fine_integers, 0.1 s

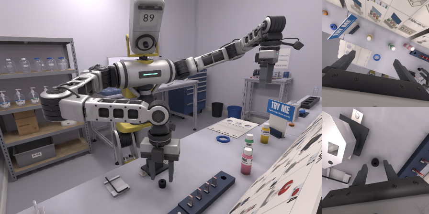R 459 -144 37, 1 0 -100, 66 75 1, 46. L 460 341 281, 0 0 -100, 34 -94 0, 110. Base. Camera 860 -354 394, -84 45 -28, 48 87 -4
45937,-14429,3737,11127,29331,90,4571,46026,34094,28074,-30920,-5384,13,11000,0,0,0

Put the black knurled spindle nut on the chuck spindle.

45884,-14407,2204,11122,29331,92,4571,46029,34098,28072,-30920,-5384,13,11000,-22,-1,0
